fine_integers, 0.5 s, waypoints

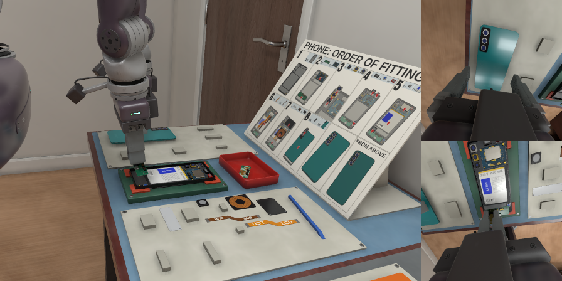R 326 -8 59, 12 8 -99, 0 -100 -8, 9. L 374 214 43, 0 0 -100, 1 -100 0, 94. Base. Camera 195 -640 362, 38 84 -38, 92 -38 8
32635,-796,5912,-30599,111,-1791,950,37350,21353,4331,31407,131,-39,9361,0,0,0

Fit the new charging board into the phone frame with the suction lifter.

32653,-527,5829,-30612,116,-1679,24,37358,21348,4328,31414,148,-45,9400,-12,6,0
